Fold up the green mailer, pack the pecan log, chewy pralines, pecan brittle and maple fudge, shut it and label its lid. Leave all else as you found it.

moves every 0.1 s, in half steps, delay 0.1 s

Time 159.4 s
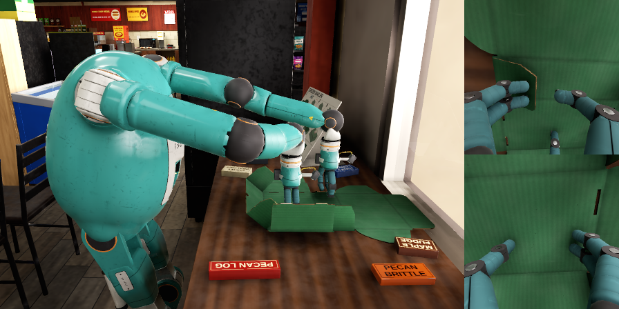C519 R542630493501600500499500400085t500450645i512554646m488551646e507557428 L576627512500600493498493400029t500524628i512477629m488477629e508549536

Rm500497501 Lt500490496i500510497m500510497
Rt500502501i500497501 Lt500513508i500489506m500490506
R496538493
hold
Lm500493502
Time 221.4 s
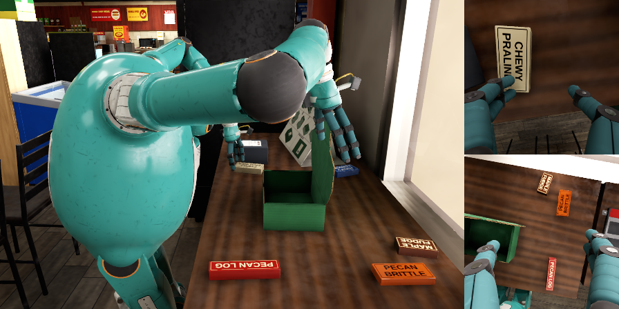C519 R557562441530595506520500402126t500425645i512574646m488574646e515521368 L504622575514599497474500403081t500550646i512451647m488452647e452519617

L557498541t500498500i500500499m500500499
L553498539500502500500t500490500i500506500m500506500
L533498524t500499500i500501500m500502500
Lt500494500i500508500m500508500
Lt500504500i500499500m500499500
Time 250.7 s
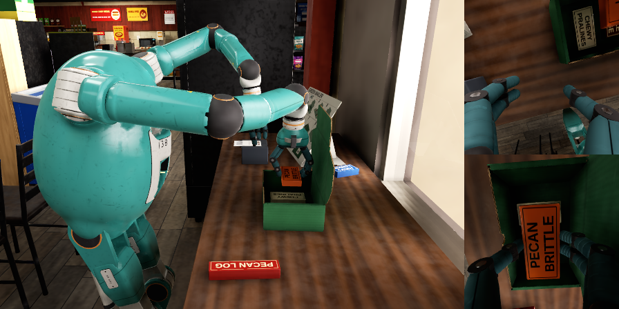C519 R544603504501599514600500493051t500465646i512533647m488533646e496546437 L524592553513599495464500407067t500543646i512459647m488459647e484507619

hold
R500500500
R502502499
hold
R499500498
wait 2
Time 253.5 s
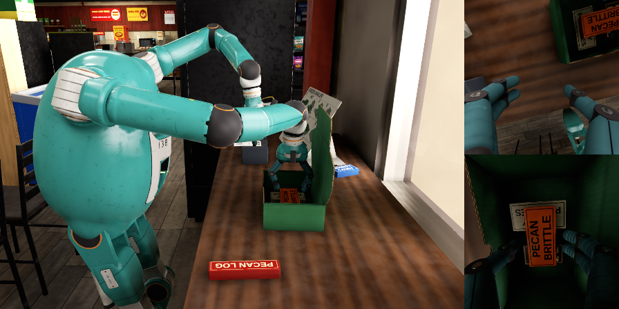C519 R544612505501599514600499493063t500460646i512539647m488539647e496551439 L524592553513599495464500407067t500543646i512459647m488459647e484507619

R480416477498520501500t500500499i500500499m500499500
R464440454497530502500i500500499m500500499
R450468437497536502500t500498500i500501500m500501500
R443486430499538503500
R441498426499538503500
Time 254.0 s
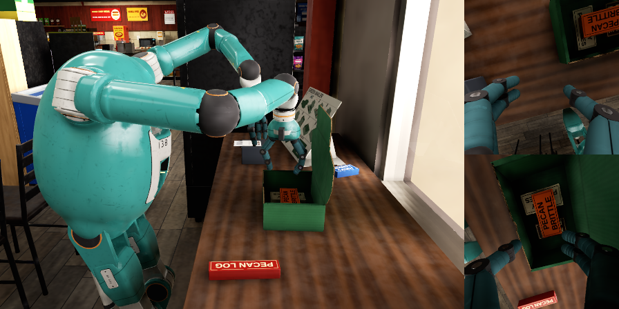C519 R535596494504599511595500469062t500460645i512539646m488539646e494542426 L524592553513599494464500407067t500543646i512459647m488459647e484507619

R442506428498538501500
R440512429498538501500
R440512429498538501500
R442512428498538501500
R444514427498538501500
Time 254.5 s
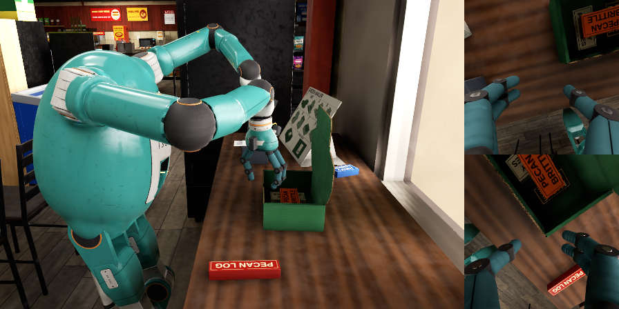C519 R520598475507599508579499438063t500459646i512539646m488539647e483542404 L524592553513599494464500407067t500543646i512459647m488459647e484507619

R447516432500538500500
R454518432500538500500
R472514422500536500500
R490508413500536500500
R495506407500538500500
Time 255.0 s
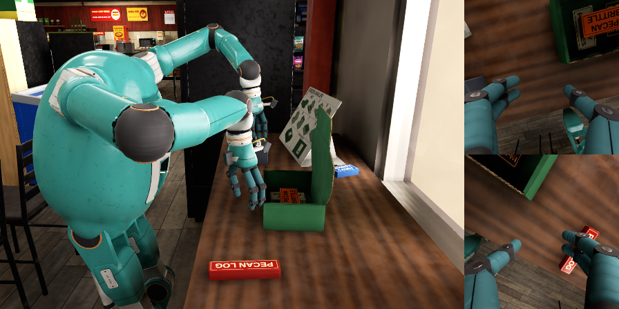C519 R509601454510599505552499415063t500459646i512539646m488539647e467541387 L524592553513599494464500407067t500543646i512459647m488459647e484507619

R495508407499538498500
R493512408501538497500
R493522411501538497500
R493542425501536497500
R495562443501534497500
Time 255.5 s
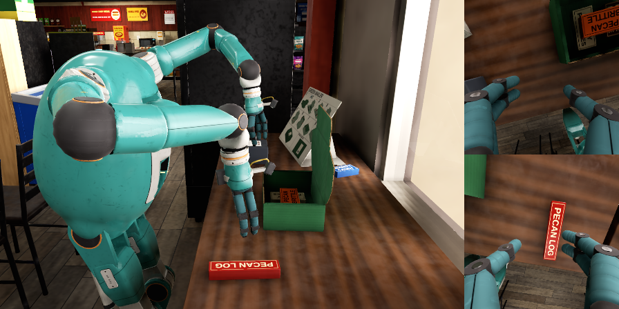C519 R508606430513599502519500402063t500459646i512539646m488539647e449536376 L524592553513599494464500407067t500543646i512459647m488459647e484507619

R497576466499524498500
R499574488499512498500
R500544500
R500514500
R500500500
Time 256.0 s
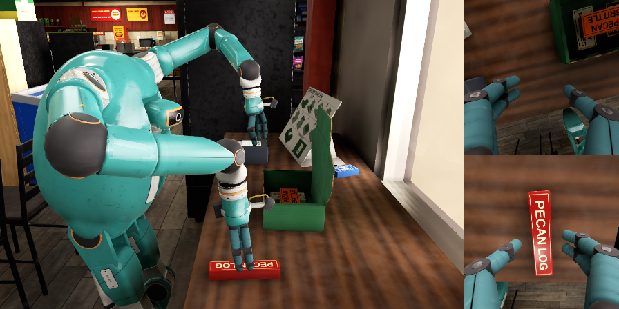C519 R507621424514599500504500400063t500460646i512539646m488539647e446542375 L524592553513599495464500407067t500543646i512459647m488459647e484507619

hold
R501504502t500504500i500496500m500496500
R503522501t500503500i500498500m500498500
R503538501500498500500t500503500i500497500m500497500
R502536499t500505500i500495500m500495500
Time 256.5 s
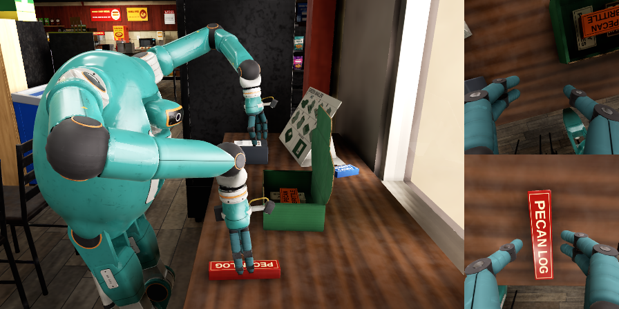C519 R507624424514599500504500400058t500462646i512537647m488537647e446544375 L524592553513599495464500407067t500543646i512459647m488459647e484507619

R500526500t500503500i500497500m500497500
R500514500t500503500i500497500m500497500
Rt500503500i500498500m500498500
Rt500506499i500495499m500495499
Rt500502500i500498500m500498500
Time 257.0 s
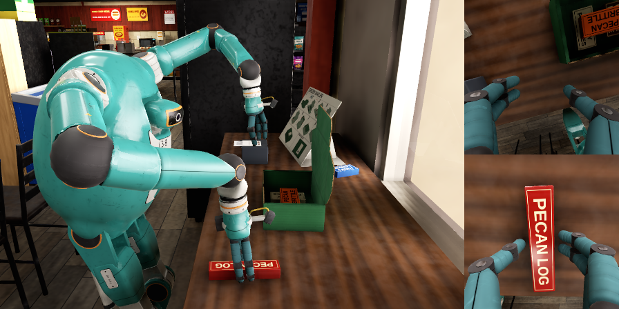C519 R508629424514599501505500400049t500467646i512533647m488533647e447547376 L524592553513599495464500407067t500543646i512459647m488459647e484507619

Rt500505499i500496500m500496500
Rt500504500i500496500m500496500
Rt500505500i500496500m500495500
Rt500504500i500496500m500495500
Rt500504500i500496500m500495500
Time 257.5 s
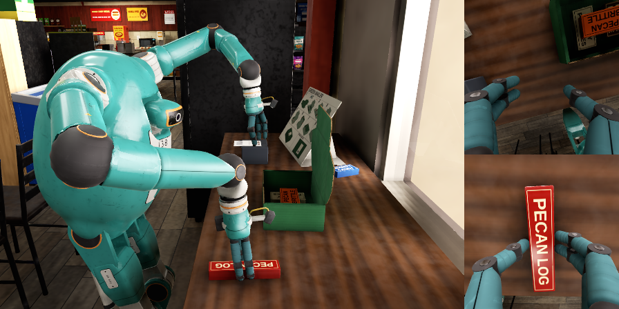C519 R508629424514599501505500400037t500473645i512527646m488527646e447547376 L524592553513599495464500407067t500543646i512459647m488459647e484507619

Rt500504500i500496500m500495500
Rt500499500i500496500m500501500
Rt500502499i500499499m500498499
Rt500506498i500497499m500496499
Rt500510497i500495498m500493498
Rt500509498
Ri500494499
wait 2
R501464502500498500500
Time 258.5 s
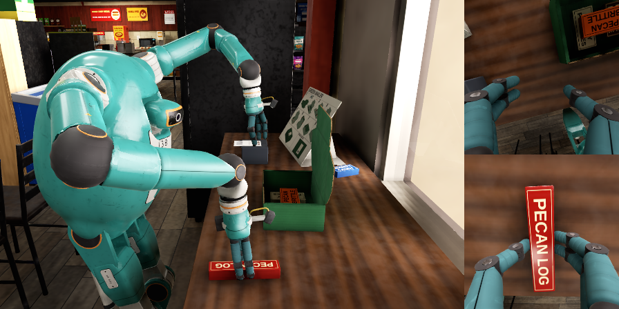C519 R508629424514599501505500400032t500476645i512525646m488525646e447547376 L524592553513599495464500407067t500543646i512459647m488459647e484507619

R502428506501492502500
R511414524499480503500e514458503
R520422544498468504500
R531436561499462503500
R535450570499462503500
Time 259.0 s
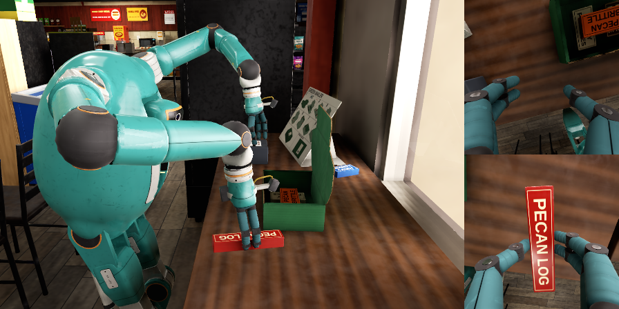C519 R511611431513599502522499403032t500476645i512525646m488525646e450540377 L524592553513599495464500407067t500543646i512459647m488459647e484507619

R539460575499462503500
R541466579499462503500
R540472581499462503500
R541474583501462502500
R541476583500462500500
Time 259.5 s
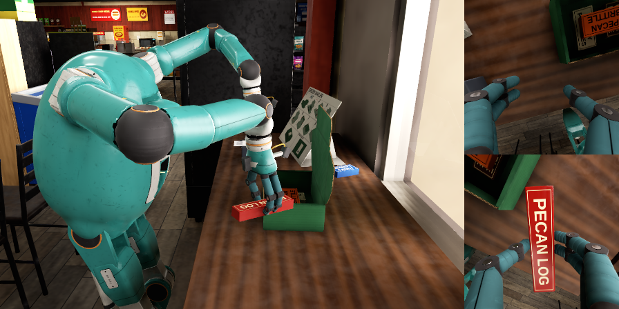C519 R521602452509599505555499417032t500476645i512525646m488525646e467542387 L524592553513599495464500407067t500543646i512459647m488459647e484507619

R542478580500462500500
R545484578500462500500
R547492577502462499500
R542492580502462499500
R537488584502462499500
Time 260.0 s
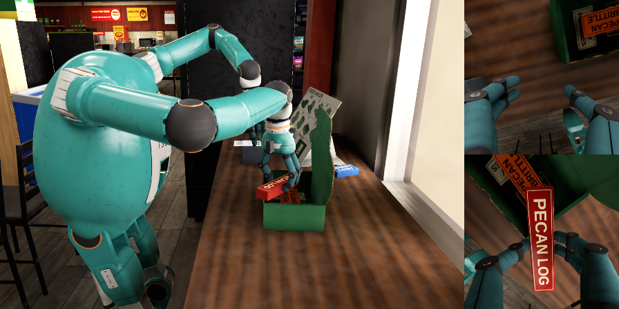C519 R533598473506599509581500442032t500476645i512525646m488525646e484543405 L524592553513599495464500407067t500543646i512459647m488459647e484507619

R533482584502462499500
R530482588502462499500
R529488586503462498500
R530502584503462498500
R525534565503464498500
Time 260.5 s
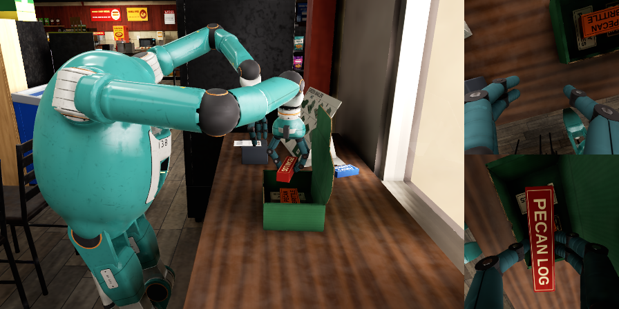C519 R541594497503599512597500474032t500476645i512525646m488525646e494541426 L524592553513599495464500407067t500543646i512459647m488459647e484507619

R516558545502468499500
R509546520502480499500
R503516505
hold
hold
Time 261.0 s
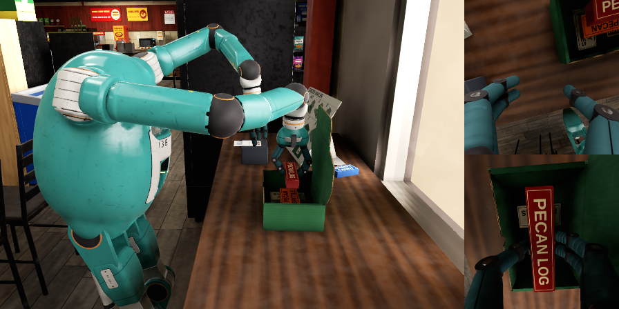C519 R544603505501599514600500493032t500476645i512525646m488525646e497546438 L524592553513599495464500407067t500543646i512459647m488459647e484507619

R500526500
R500550500500498500500
R499558498
R501548497
R500538500
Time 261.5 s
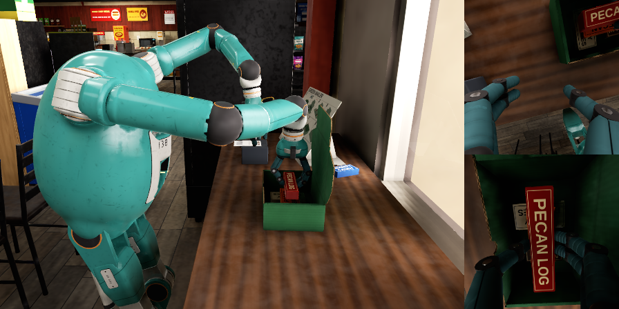C519 R544613505501599514600500494032t500476645i512525646m488525646e496550438 L524592553513599495464500407067t500543646i512459647m488459647e484507619

R498528501t500506498i500495499m500495499
R500514500t500502500i500498500m500498500
Rt500499500i500501500m500501500
Rt500498500i500502500m500502500
Rt500497500i500504500m500504500
Rt500496500i500505500m500505500
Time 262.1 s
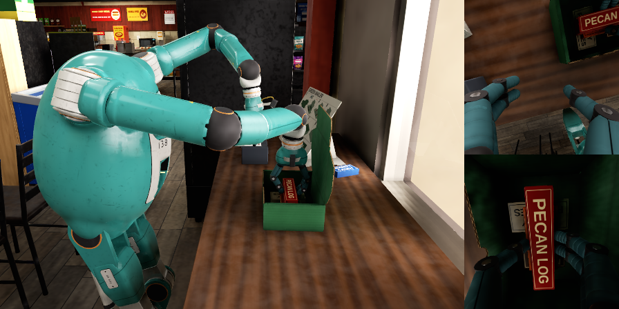C519 R544618505501599514600500494035t500474645i512526647m488526647e495553439 L524592553513599495464500407067t500543646i512459647m488459647e484507619

R500500500t500494500i500505500m500505500
Ri500504500
Rm500502500
Rt500498500
hold
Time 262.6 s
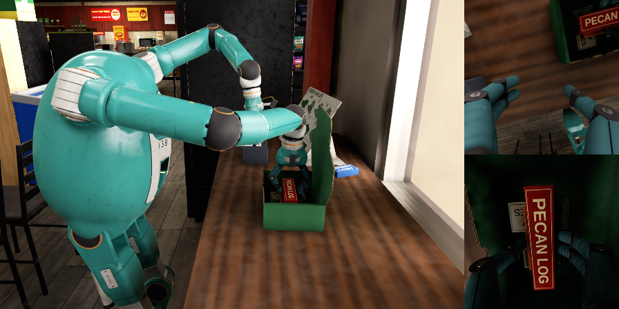C519 R544618505501599514600500494047t500468645i512532647m488531647e495553439 L524592553513599495464500407067t500543646i512459647m488459647e484507619

hold
R500466500t500505500i500495500m500495500 L513486498491488501500t500492500i500508500m500508500
R500428500 L525476495483474504500t500488500i500512500m500512500
R499404498t500505500i500495500m500495500 L531472496480470506500t500488500i500512500m500512500
R492404491503500501500t500505500i500495500m500495500 L529474497480470509500t500488500i500512500m500512500
R483408471507500500500t500501500i500499500m500499500 L531472499480470509500t500497500i500502500m500502500
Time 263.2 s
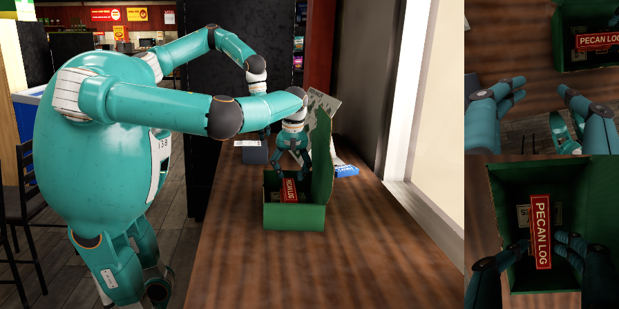C519 R544603504501599514600499494038t500472645i512527647m488527647e496547437 L529587552511598485481488403045t500531646i512469647m488469647e483507620

R471420450508500502500t500504499i500497499m500497499 L529472497480470509500t500494499i500505499m500505499
R460436430508500502500t500502500i500497500m500498500 L529472497481470511500t500499500i500501500m500501500
R456446421508500502500t500503500i500498500m500498500 L531470499481470511500t500495499i500504499m500504499
R459454417509498503500t500505499i500496500m500496500 L531470499482470512500t500498500i500503500m500503500
R467454416509498503500t500501500i500499500m500499500 L529472500482472512500t500498500i500502500m500502500
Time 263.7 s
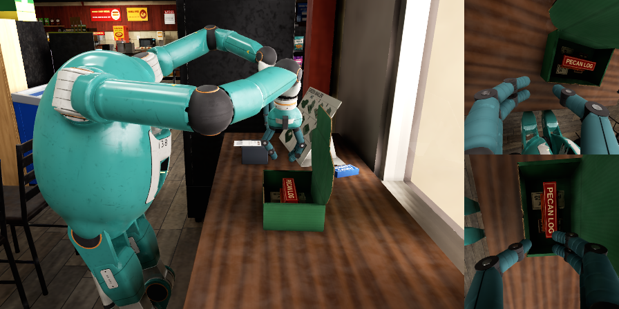C519 R535584488501598522600500494030t500476645i512523646m488523646e491538418 L537579551508595470510470405032t500525645i512475646m488475646e482508622

R489448419508498502500t500499500 L529474500483472514500t500495499i500504499m500504499
R514440423508500502500t500498501 L530472502481472515500t500499500i500501500m500501500
R543444435508500502500 L529472500481472515500t500501500
R569452444510500501500 L530474502482472517500i500499501
R579460445507498500500 L532474500483474518500t500502501e509498489
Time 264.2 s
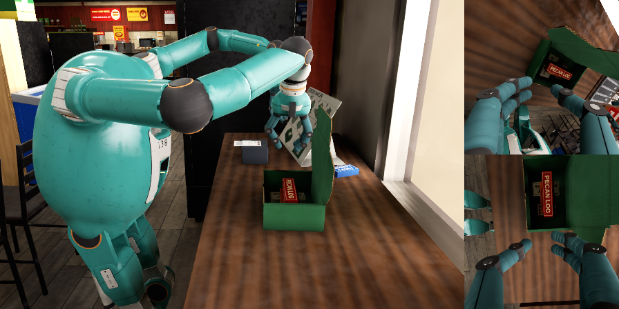C519 R538569468500595530600501495029t500476646i512522646m488522646e483533403 L545572551505590456539458418028t500523645i512477646m488477646e483510622

R579468442507498500500 L531472499483474518500
R582480442509500499500 L529472497483474518500
R579496449509500499500 L528474498483474518500
R561534473504500499500 L529474500485476520500
R540566499503500498500 L530472502483476521500
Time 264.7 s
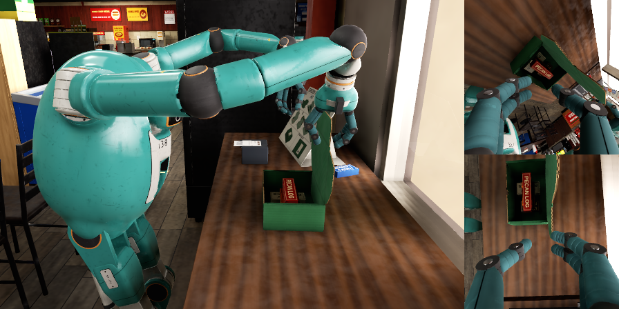C519 R559564454499593538600502496029t500476646i512522646m488522646e489529413 L553564550502583444565456438030t500524646i512477647m488477646e486511619

R520556508 L529474500484476523500
R508522504 L528472498484476523500
L528470498485478524500
R498502501 L529474500483478526500
L532476498483478526500
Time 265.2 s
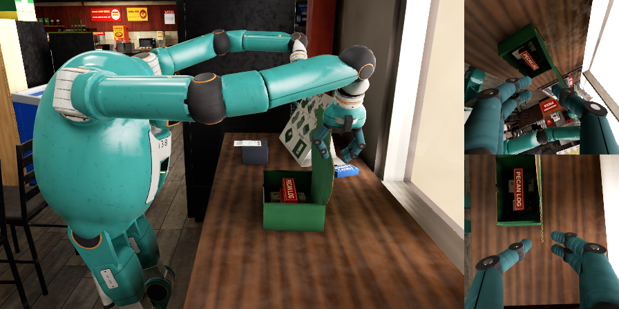C519 R563573456500592539600502496029t500476646i512522646m488522646e491533418 L561556550498574432585466460030t500524646i512477647m488477646e490513614

L531476496486478526500
L528478488486480526500
L528484481485480527500
L523498473486482529500
L515508466486482529500
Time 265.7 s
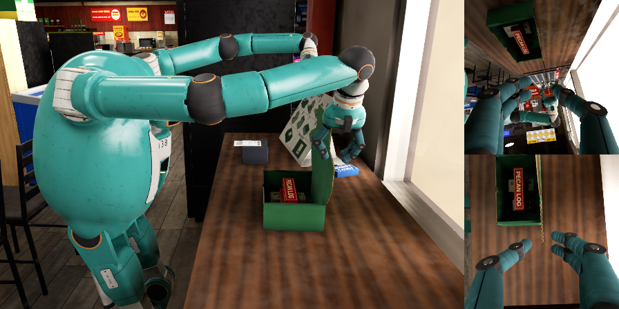C519 R563573456500592539600502496029t500476646i512522646m488522646e491533417 L568551547495563422597485481030t500524646i512477647m488477646e497516605

L505518458488484525500
L500526457490486521500
L499520469493492514500
hold
hold
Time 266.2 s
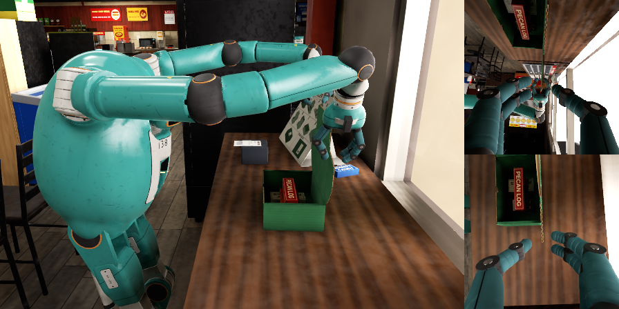C519 R563573456500592539600502496029t500476646i512522646m488522646e491533417 L569555537492554416600503493030t500524646i512477647m488477646e500522600

hold
hold
L500500500
L502502499
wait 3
L497508478t500498499i500501499
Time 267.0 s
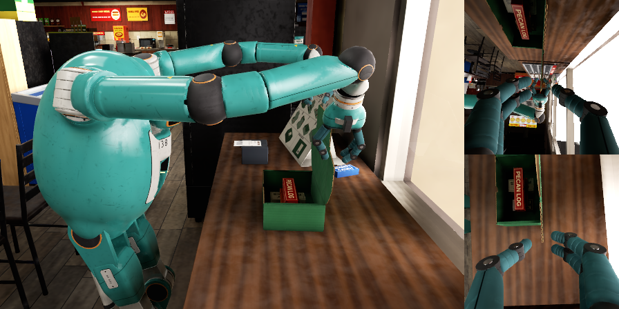C519 R563573456500592539600502496029t500476646i512522646m488522646e491533417 L570555537492554416600503493030t500524646i512477647m488477646e500522600

L495514457501500497500t500493498i500505499m500504499
L496518455t500496500i500503500m500502500
L498518461t500496501i500504501m500504501
L497522466t500497501i500504501m500503501
L497522471i500504500m500504500e504502492
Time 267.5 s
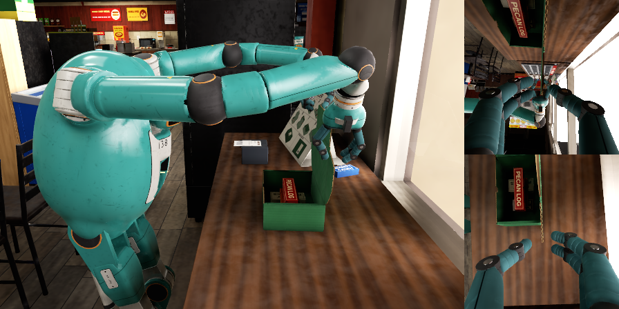C519 R563573456500592539600502496029t500476646i512522646m488522646e491533417 L569559528493554416600501493023t500520645i512480646m488479646e501523599

L499514484t500493497i500506498m500505498e501498494
L501504494t500499500i500501500m500502500
Lt500501500
Lt500499501i500503501m500502501
Lt500496500i500505500m500504500
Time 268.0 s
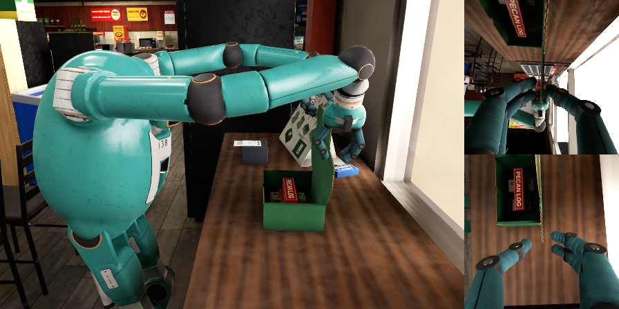C519 R563573456500592539600501496029t500476646i512522646m488522646e491533417 L568562524493554416600501493014t500515645i512484646m488484646e502523597

Li500506500m500505500
Lt500496500i500506500m500505500
Lt500496501i500505500m500505500
Lt500496501i500506500m500505500
Lt500495500m500505500
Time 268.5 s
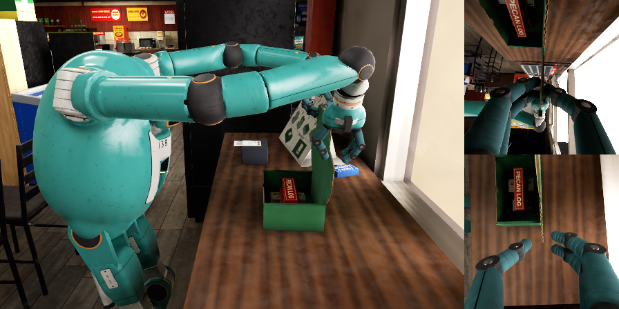C519 R563573456500592539600502496029t500476646i512522646m488522646e491533417 L568562524493554416600501493003t500511645i512491647m488490647e502524597

Lt500499499i500502499m500503500
Lt500491495i500508496m500506497
Lt500482490i500515492m500512493
Lt500476486i500519490m500516491
Lt500478487
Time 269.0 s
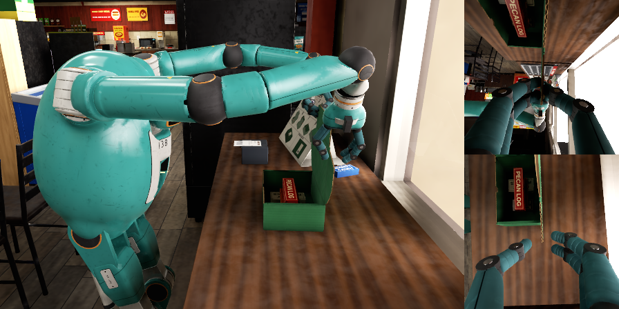C519 R563573456500592539600502496029t500476646i512522646m488522646e491533417 L569562524493554416600502493000t500508645i512493647m488493646e502524597

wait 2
L491500501499498484500t500479488
L484500501498498468500
L481502503496500462500
L482502502496500462500
L484504501498500461500
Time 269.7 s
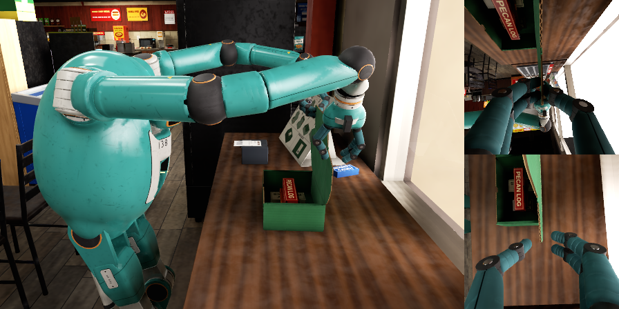C519 R563573456500592539600502496029t500476646i512522646m488522646e491533417 L566562524503553416598483493000t500508645i512493647m488494645e497522607

L484506501499500462500
L484508501497500463500i500521490m500513494
L484512501496500462500
L484514501498502461500
L486516500498502461500m500510495
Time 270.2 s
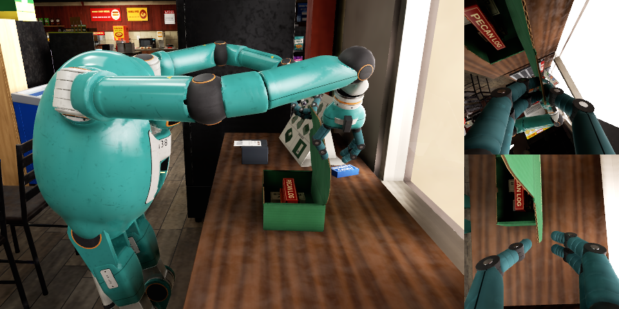C519 R563573456500592539600502496029t500476646i512522646m488522646e491533417 L562563525522547414587450495000t500508645i512492647m488496645e490524619

L488518501499500462500
L488522501499500462500
L488524501499500462500
L490524499498502461500
L493526500498502461500
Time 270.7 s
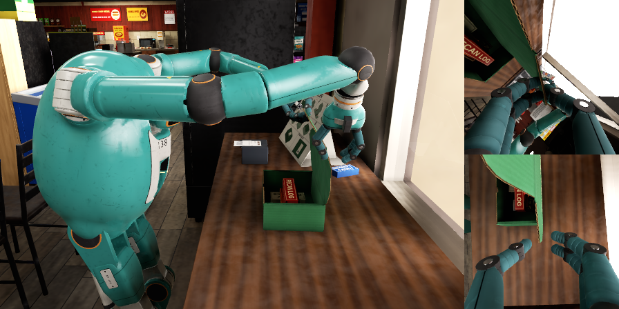C519 R563573456500592539600502496029t500476646i512522646m488522646e491533417 L558565525536535414564423496000t500509645i512492647m488497645e484531626

L493526500497500463500
L493526500497500463500
L494526499499500462500
L497526499499500462500
L497526499497502463500
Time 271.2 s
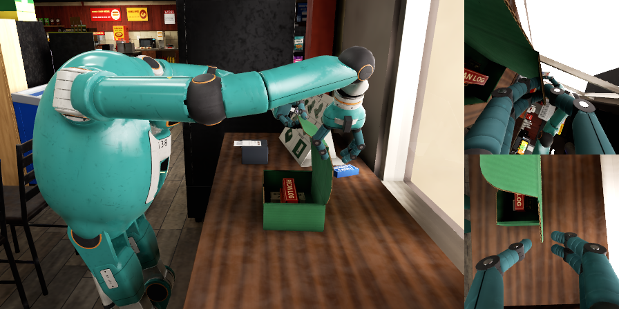C519 R563573456500592539600502496029t500476646i512522646m488522646e491533417 L556569525545520413537407498000t500509645i512493647m488496645e479549630

L499526498497502463500
L499526498496500462500
L502526499496500462500
L504526499499500462500
L504526499499500462500
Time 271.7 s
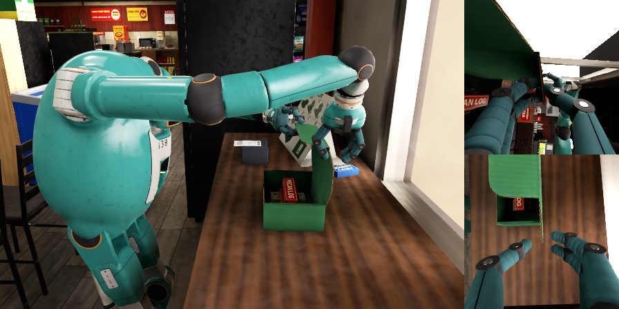C519 R563573456500592539600502496029t500476646i512522646m488522646e491533417 L555574525548499412499400501000t500509645i512493647m488496645e471577625

L504526499497500463500
L504528499497500463500t500477487m500509496
L507526500497500463500
L509526499496500462500
L509524499497500463500
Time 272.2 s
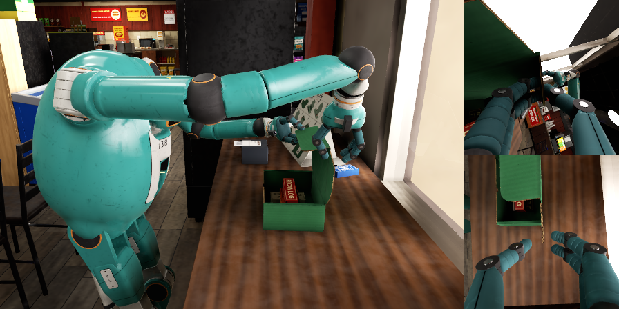C519 R563573456500592539600501496029t500476646i512522646m488522646e491533417 L556578525545481413464407502000t500509645i512493647m488496645e464598610

L510522501497500463500
L512520499498500465500
L507514500497500478500
hold
hold
